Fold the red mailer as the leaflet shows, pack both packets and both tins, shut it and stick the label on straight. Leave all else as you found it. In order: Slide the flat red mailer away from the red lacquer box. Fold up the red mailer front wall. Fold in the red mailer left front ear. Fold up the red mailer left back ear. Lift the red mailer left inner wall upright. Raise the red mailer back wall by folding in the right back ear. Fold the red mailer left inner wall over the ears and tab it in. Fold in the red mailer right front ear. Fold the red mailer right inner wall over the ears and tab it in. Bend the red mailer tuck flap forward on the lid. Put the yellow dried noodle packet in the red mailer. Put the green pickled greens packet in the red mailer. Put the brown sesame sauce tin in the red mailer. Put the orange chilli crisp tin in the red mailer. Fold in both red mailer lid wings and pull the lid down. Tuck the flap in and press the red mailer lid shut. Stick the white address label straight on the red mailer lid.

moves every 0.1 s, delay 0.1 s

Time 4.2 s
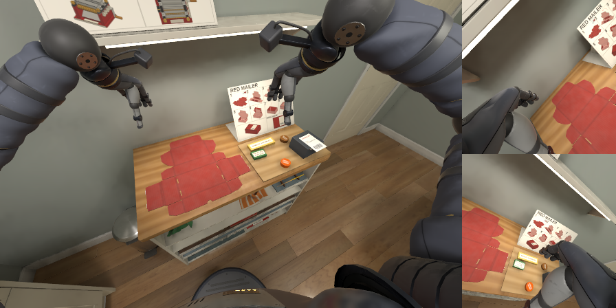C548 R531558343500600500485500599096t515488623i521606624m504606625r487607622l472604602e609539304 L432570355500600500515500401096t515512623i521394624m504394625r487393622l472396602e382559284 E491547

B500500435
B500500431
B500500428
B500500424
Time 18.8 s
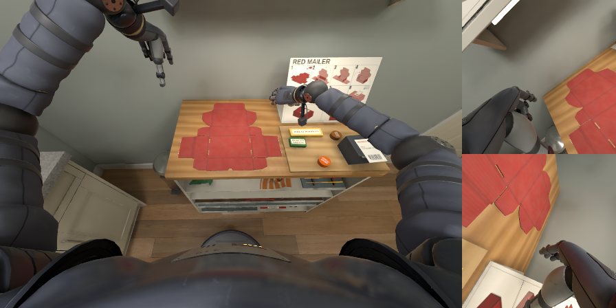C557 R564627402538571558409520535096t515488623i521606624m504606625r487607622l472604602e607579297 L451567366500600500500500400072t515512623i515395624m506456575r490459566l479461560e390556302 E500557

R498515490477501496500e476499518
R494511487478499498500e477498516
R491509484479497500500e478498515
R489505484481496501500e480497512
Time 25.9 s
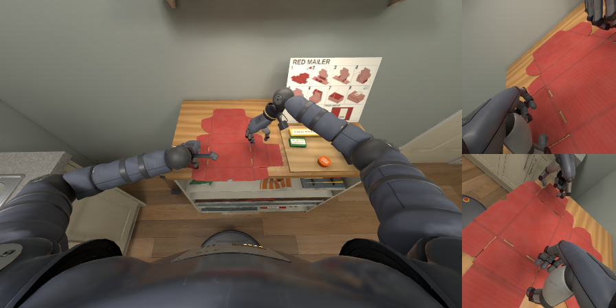C557 R529645360524597500403524498042t515519625i521575626m504575625r488576622l473578609e592589303 L465649337499600508501508400031t516485608i516421609m506456574r490460566l478461560e388597282 E500557

R453502483500500507500 L532501462518500500500
R458504484500500506500 L528503466515500500500
R465508487500500505500e487508501 L524507473513500501500
R478514493500500503500 L517513484510500501500
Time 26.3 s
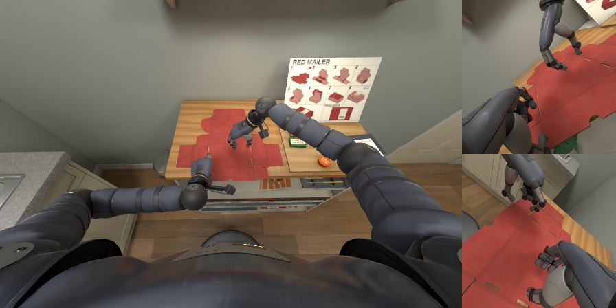C557 R509646353514599500401514498041t515519625i521575626m504575625r488576622l473578609e585594304 L478650322500595532502532405031t516485608i516421609m506456574r490460566l478461560e396610277 E500557

R491519498 L511518494506500500500
R498517499500500501500 L507520500504501500500
R500512500 L505520503503501500500e506504500
R501511500 L502511510
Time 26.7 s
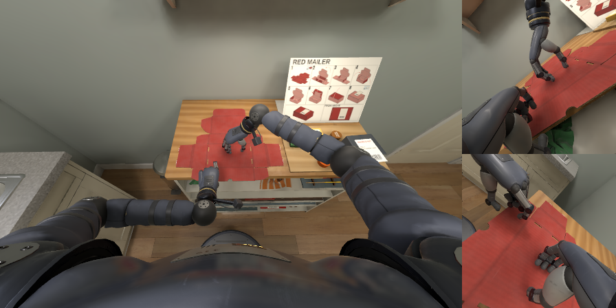C557 R504653352512599500401512498041t515519625i521574625m504575625r488576622l473578609e581597303 L483657320499591541501541409031t516485608i516421609m506456574r490460566l478461560e402616274 E500557

R502514500 L500502517
R503514500i499503501 L500495515
Ri499505501 L500492508
Ri499506502m500504501 L500490506497500500500
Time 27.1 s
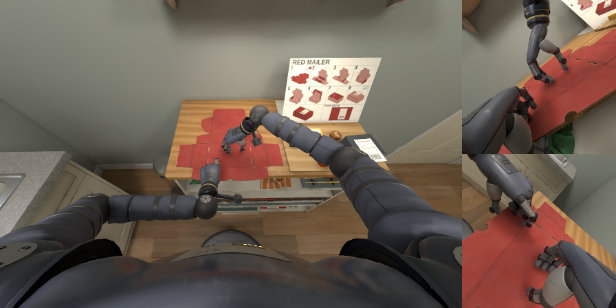C557 R503653353510600500400510498038t515519625i521571624m504572624r488576622l473578609e581598304 L483658325500591542501542409032t516486608i516421609m506456574r490460566l478461560e403615276 E500557

Ri499507502 L500488507494499500500
Ri500508502m500505502 L500483511492499500500
Ri500509502 L500479514491500500500e499489516
Ri500510502 L500479517491500500500e500487518
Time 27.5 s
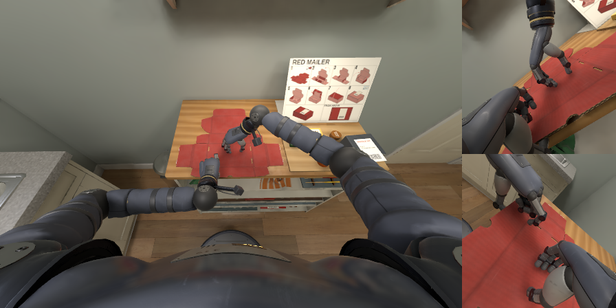C557 R503653353509600501400509498039t515519625i521571625m504574625r488576622l473578609e581598304 L483652328499594534502534406033t516487609i516421609m506456574r490460566l478461560e403614279 E500557

Ri500510502m500505502 L500483520491500500500
R504514501i500511502 L500488524490500500500t500497499
Ri500511502 L500492529491500500500
Ri500512502 L499496532494500499500
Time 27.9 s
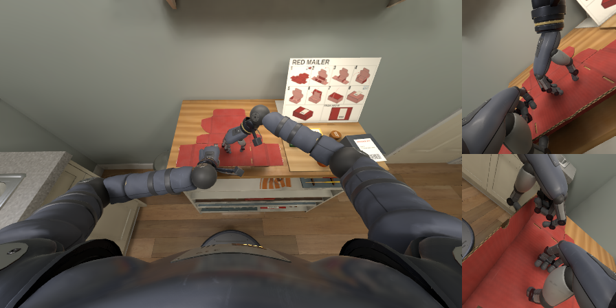C557 R504653353509600501400509498040t515519625i521572625m504575625r488576622l473578609e581598304 L483646335499598521501521402033t516487609i516421609m506456574r490460566l478461560e403609286 E500557

Ri500512501 L499501533t500497498
Ri500513501m499504501 L499507530e504494509
Ri500513501m499504501 L499510526
Ri500514501 L499510520
